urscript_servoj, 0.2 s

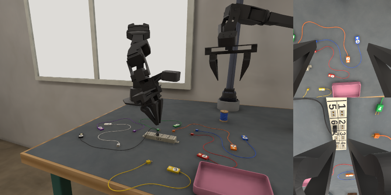R joints 30 29 83 21 63 -75, 461 -165 61, -5 34 -94, -99 -11 2, 15. L joints 63 36 43 1 104 63, 288 15 188, -3 4 -100, 0 100 4, 66. Camera 944 67 258, -85 -48 -22, -49 87 -1
servoj([0.5191, 0.4987, 1.4504, 0.3738, 1.0914, -1.3150]) # right
rq_move(195) # right
servoj([1.1020, 0.6314, 0.7490, 0.0122, 1.8127, 1.1030]) # left
rq_move(0) # left

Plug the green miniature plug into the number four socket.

servoj([0.4370, 0.4219, 1.5992, 0.5868, 1.0651, -1.5288]) # right
rq_move(171) # right
